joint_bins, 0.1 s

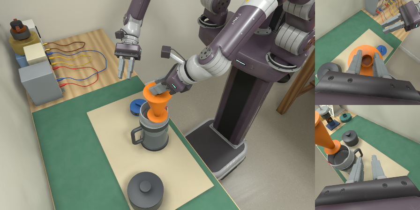R joints 13 30 24 98 99 42 36, 568 -158 1099, 58 54 -61, 67 -74 -1, 24. L joints -2 25 17 91 -115 -44 -111, 555 34 1180, 32 -64 -70, -90 -44 -1, 31. Torso joints 833. Camera 871 447 1678, -40 -53 -75, -79 61 0

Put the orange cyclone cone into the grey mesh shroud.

128 128 128 128 128 128 128 66 124 128 128 127 128 128 128 57 128
